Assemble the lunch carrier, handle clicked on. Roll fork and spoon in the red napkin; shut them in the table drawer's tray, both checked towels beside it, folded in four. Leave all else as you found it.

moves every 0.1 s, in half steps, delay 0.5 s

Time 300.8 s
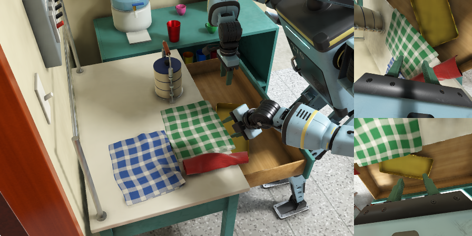C544 R537723529500600500471500596050e530645603 L534733471458578547550563441049e623682403

R504528468e503512463 L480498475474518484500
R503530470 L480496475473518485500
R503532470 L478498475473518485500
R502534471 L478498475472518487500
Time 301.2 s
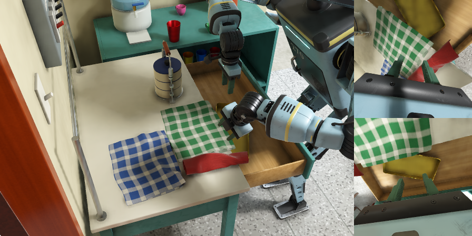C544 R538727522500600500471500596050e530648594 L531732467473588538548547426049e612678407

R502534473 L478498475472518489500
R501532475 L482498478476516490500
R501526482 L484498483481514492500e472482525
R499516489 L489498488487508496500
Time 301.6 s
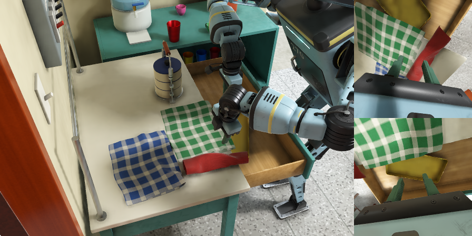C544 R538733515500600500471500596050e530651586 L526732461489597523541526413049e601674413

hold
hold
hold
hold
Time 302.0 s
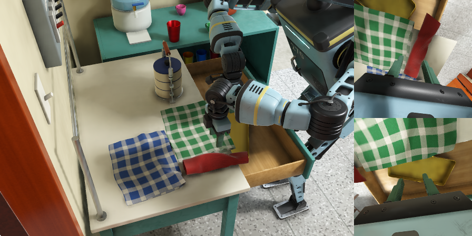C544 R539741509500600500471500596050e530657580 L522731456499600504530504405049e592671419

R500500500 B501500500
B510501500
B524504500
B537506500
B540506500
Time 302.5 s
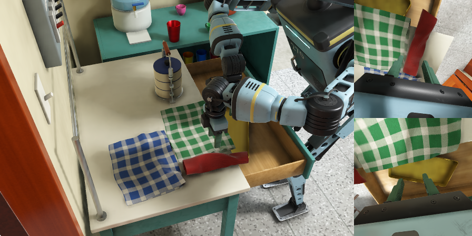C544 R539743507500600500471500596050e530658578 L520731454501600498527498404049e589669422

B531504500
B515502500
hold
hold
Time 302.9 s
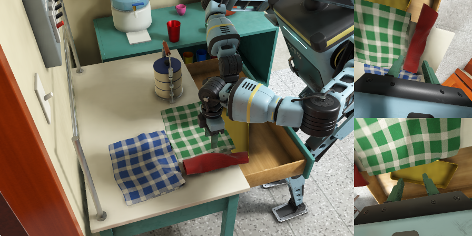C544 R536742506499600500471500596050e526658576 L517730453500600498527498404049e585669420

hold
hold
hold
hold
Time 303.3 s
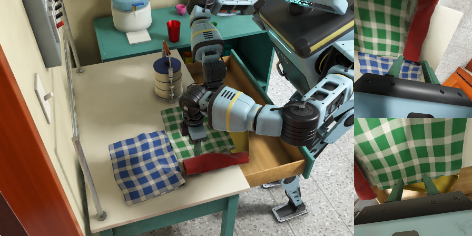C544 R522743500500600500471500596050e514658570 L503732446501600498527498404049e573669414

hold
hold
hold
R500508500
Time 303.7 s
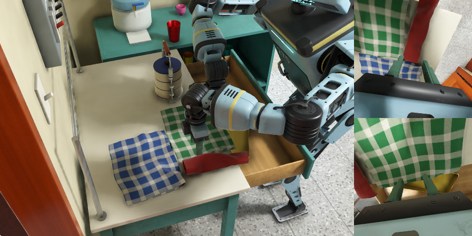C544 R523743500500600500471500596050e515658571 L505731447501600498527498404049e574669414

R499518502
R499528502
R499534502
R499538502
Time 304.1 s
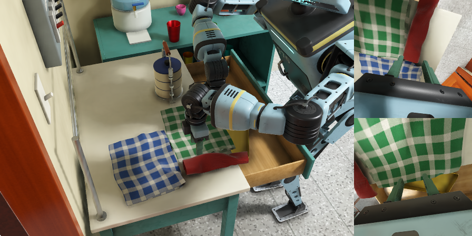C544 R523743500500600500471500596050e515658571 L505731447501600498527498404049e574669414

R497536503
R499530502
R500520500
R500512500501500498500
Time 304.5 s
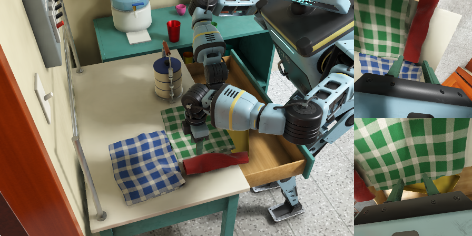C544 R523747500500600500471500596050e514660570 L505731447501600498527498404049e574669414

hold
hold
hold
hold
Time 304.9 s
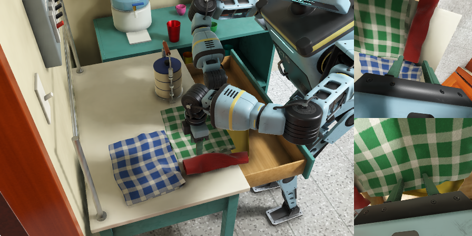C544 R522754501500600500471500596050e514665569 L505731447501600498527498404049e574669414

hold
R502498501
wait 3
R500502500
R500506500
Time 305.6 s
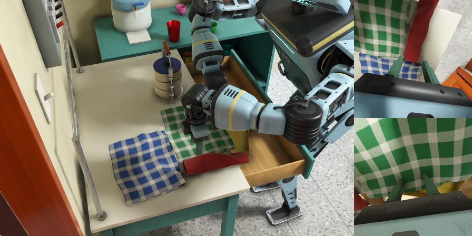C544 R522755501501600500471500596050e514666569 L505731447501600498527498404049e574669414

R500508500
R500506500
R500506500
R500508500
R500508500500500500494
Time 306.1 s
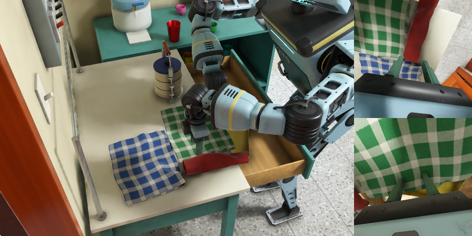C544 R523755501500600500471500596050e514666569 L505731447501600498527498404049e574669414

hold
hold
hold
R500508500500500500494
R500506500
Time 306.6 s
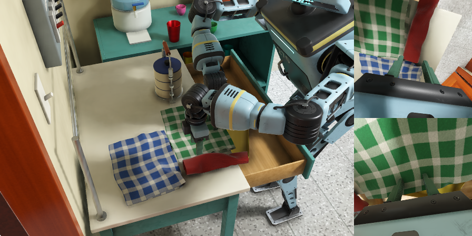C544 R523756501500600500471500596050e514667569 L505731447501600498527498404049e574669414

hold
hold
R499506502500500500494
hold
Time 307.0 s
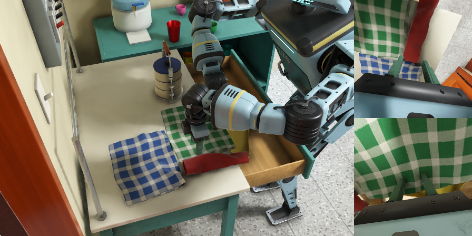C544 R523756501500600500471500596044e514667569 L505731447501600498527498404049e574669414

R500508500
hold
R502506501500500500495
hold
